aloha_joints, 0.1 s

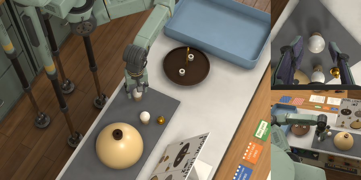R joints -46 99 76 132 74 95 -38, 548 -121 892, 0 1 -100, 75 66 0, 54. Torso joints 618. Camera 1048 -917 2452, -28 44 -86, 87 49 -4
[-0.809, 1.720, 1.324, 2.298, 1.293, 1.657, -0.671, 0.45, 0.618]

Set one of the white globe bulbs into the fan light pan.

[-0.810, 1.707, 1.359, 2.313, 1.330, 1.639, -0.675, 0.45, 0.618]
